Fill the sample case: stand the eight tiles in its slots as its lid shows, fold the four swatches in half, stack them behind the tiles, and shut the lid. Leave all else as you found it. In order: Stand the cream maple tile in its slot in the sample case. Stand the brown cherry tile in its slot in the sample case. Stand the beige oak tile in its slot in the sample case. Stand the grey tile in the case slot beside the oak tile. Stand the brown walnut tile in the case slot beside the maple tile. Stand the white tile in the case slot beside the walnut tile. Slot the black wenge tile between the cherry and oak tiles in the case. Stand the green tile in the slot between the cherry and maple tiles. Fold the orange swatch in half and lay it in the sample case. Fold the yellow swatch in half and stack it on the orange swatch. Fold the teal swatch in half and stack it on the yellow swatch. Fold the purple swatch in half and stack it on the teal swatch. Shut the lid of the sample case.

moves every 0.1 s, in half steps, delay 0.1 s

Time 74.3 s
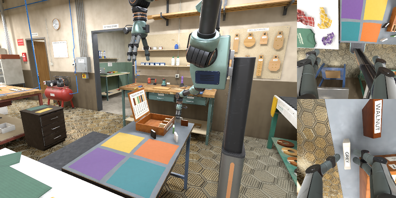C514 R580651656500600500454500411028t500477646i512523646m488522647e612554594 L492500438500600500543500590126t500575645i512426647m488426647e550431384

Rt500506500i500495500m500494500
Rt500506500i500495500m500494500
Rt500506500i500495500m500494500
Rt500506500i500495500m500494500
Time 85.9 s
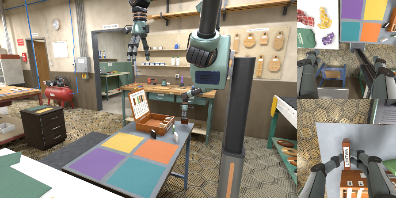C514 R589644634500600500465500406010t500486645i512514646m488514646e643547589 L492500438500600500543500590126t500575645i512426647m488426647e550431384

R490444486
R480446477500504500500
R469454467
R457462457500504500500
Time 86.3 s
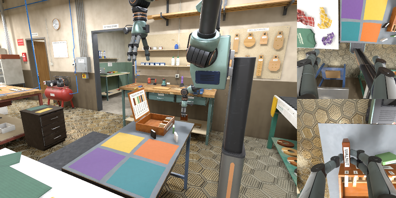C514 R585634630500600500463500407010t500486645i512514646m488514646e647540594 L493500438500600500543500590126t500575645i512426647m488426647e550431384

R451468451500504500500
R443472448500504500500
R442478452498504499500
R440486458
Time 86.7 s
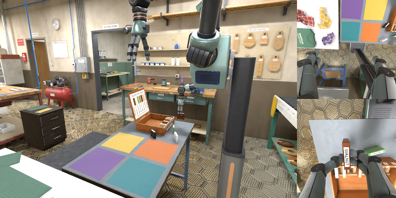C514 R574628620500600500460500408010t500486645i512514646m488514646e644546590 L492500437500600500543500590126t500575645i512426647m488426647e550431384

R436492463499504502500
R435498467
R435500467500504500500
R435500467500504500500
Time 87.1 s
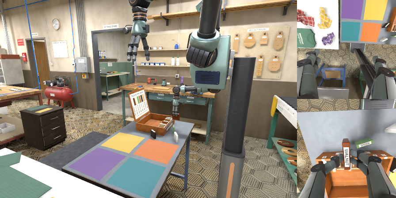C514 R561628613500600500458499409010t500486645i512514646m488514646e633559582 L492500438500600500543500590126t500575645i512426647m488426647e550431384

R434500469
R434500469499504502500
R436500469
R434500469500504500500
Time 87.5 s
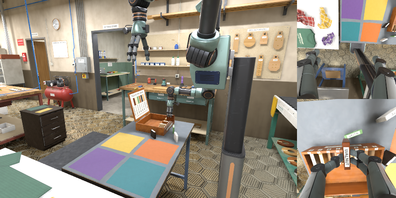C514 R547628607499600499456499410010t500486645i512514646m488514646e620567573 L492500437500600500543500590126t500575645i512426647m488426647e550431384

R434500469500504500500
R434500469
R438502470501504503500
R452508474
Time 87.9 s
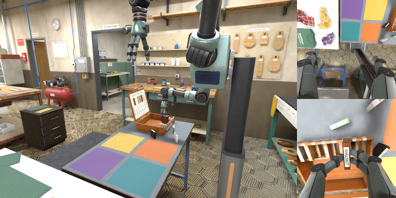C514 R533629600499600499454499411010t500486645i512514646m488514646e605572565 L492500437500600500543500590126t500575645i512426647m488426647e550431384

R466516481
R484524491
R493532496
R502534501
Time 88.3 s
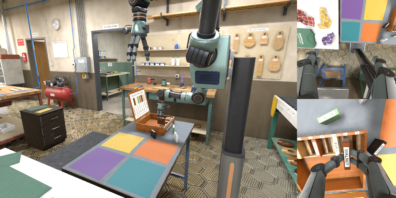C514 R528634598499600500453499412010t500486645i512514646m488514646e600572561 L492500437500600500543500590126t500575645i512426647m488426647e551431384

R502532501
R502520501
hold
hold
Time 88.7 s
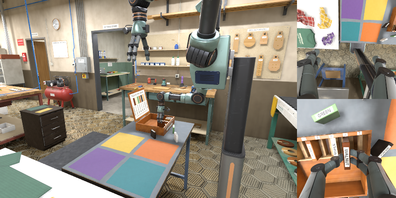C514 R528639598498600500453499412010t500486645i512514646m488514646e599573561 L492500437500600500543500590126t500575645i512426647m488426647e550431384

hold
R508498496498496499500
R511500493498490499500
R511504493
R508504494
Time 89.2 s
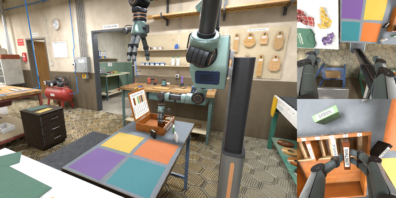C514 R529639597499600499457498410010t500486645i512514646m488514646e600573560 L492500437500600500543500590126t500575645i512426647m488426647e550431384

R505506497
R503508499
R503512499
R503514499
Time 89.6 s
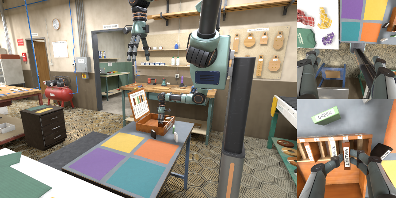C514 R530641597499600499457498410010t500486645i512514646m488514646e600573560 L492500437500600500543500590126t500575645i512426647m488426647e550431384

R504516499
R504516499
R504516499t500515494m500487495
R503518499
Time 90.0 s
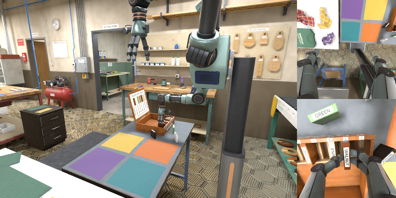C514 R530644597499600499457498410010t500486645i512514646m488514646e600573560 L492500437500600500543500590126t500575645i512426647m488426647e551431384

R503518499
R503518499
R504514499
R504510499
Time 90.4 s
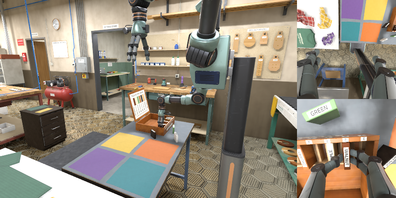C514 R530648597499600499457498410010t500486645i512514646m488514646e599573560 L492500437500600500543500590126t500575645i512426647m488426647e550431383

R503506499
hold
hold
hold
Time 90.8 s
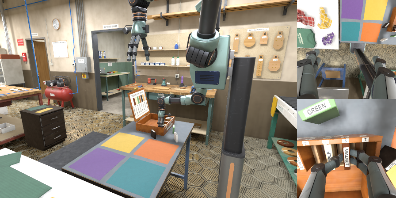C514 R530649597499600499457498410010t500486645i512514646m488514647e598573559 L492500437500600500543500590126t500575645i512426647m488426647e550431383

Rt500508497i500494498m500493498
Rt500501500i500499500m500499500
Rt500498500i500501500m500501500
Rt500497500i500503500m500503500
Rt500497499i500504499m500504499
Rt500497500
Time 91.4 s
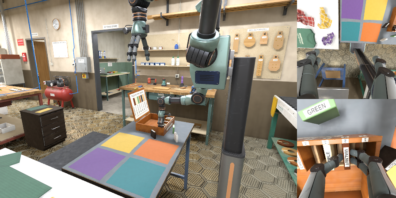C514 R530649597499600499457498410015t500484645i512516647m488517647e598573559 L492500437500600500543500590126t500575645i512426647m488426647e550431384

Rt500497500i500501500m500502500
Rt500497500
hold
hold
Rt500497501
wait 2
R504488501t500497501
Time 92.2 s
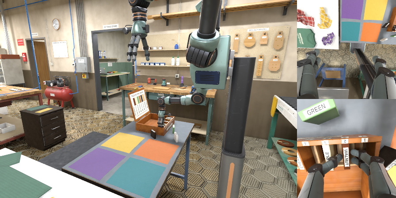C514 R530649596499600499457498410020t500481645i512518646m488519647e598573559 L492500437500600500543500590126t500575645i512426647m488426647e550431384

R504476501t500492501i500504500m500504500
R504466501t500488501i500508500m500507500
R503462497t500493500
R507462492500506500500
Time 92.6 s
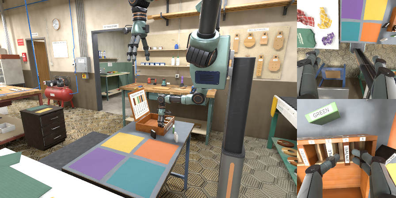C514 R530643597499600499457498410035t500472646i512524646m488524647e600573560 L492500437500600500543500590126t500575645i512426647m488426647e550431384

R511466485500512500500
R518474476500518500500t500501500i500501500
R525482468500524500500
R532490460500530500500
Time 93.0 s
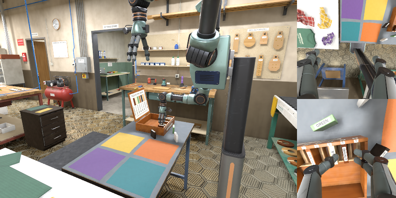C514 R533638592498600499446499416037t500472646i512526647m488526647e605574557 L492500437500600500543500590126t500575645i512426647m488426647e550431384

R535496455501532498500
R534498452501534498500
R534498454501536498500
R534498454500536500500
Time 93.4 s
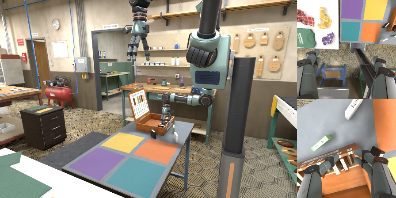C514 R540637583499600500427500431036t500472646i512526647m488526647e612576549 L492500437500600500543500590126t500575645i512426647m488426647e550431384

R535498455500534500500
R536500453498534499500
R534502454499536497500
R531504455501536498500
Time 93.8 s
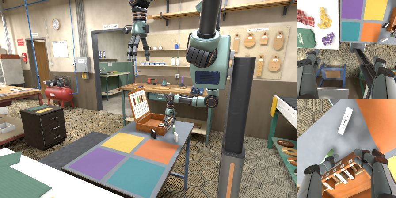C514 R547637573500600500413500451036t500472646i512526647m488526647e619576540 L492500437500600500543500590126t500575645i512426647m488426647e550431384

R531506455500534500500
R532508453500534500500
R530508457500534500500
R530508457500536500500
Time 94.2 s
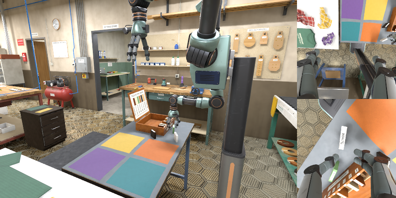C514 R553639564500600500403500474036t500472646i512526647m488526647e624574530 L492500437500600500543500590126t500575645i512426647m488426647e550431384

R530508459500532500500
R519504473500522500500
R509502490
hold
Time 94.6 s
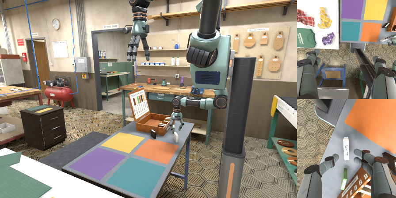C514 R557640558500600500400500490036t500472646i512526647m488526647e627573523 L492500437500600500543500590126t500575645i512426647m488426647e550431384

hold
hold
hold
hold
R500500500
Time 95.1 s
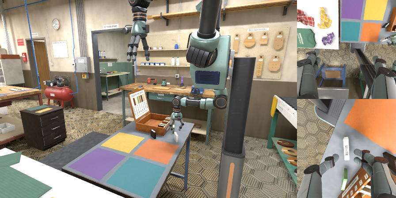C514 R557640559500600500401500490036t500472646i512526647m488526647e627573523 L492500437500600500543500590126t500575645i512426647m488426647e550431384

hold
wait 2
R502510501
R502520501
R502526501
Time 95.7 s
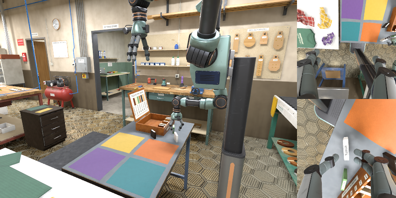C514 R557642559500600500401500490036t500472646i512526647m488526647e627573524 L492500437500600500543500590126t500575645i512426647m488426647e550431384

R502526501
R502526501
R502524501
R502522501
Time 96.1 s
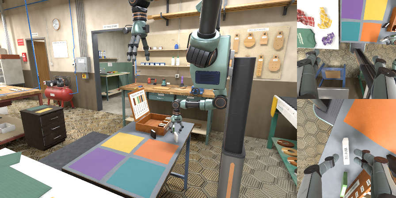C514 R557647559500600500401500490036t500472646i512526647m488526647e626573525 L492500437500600500543500590126t500575645i512426647m488426647e550431384

R504520501
R502512501
hold
hold
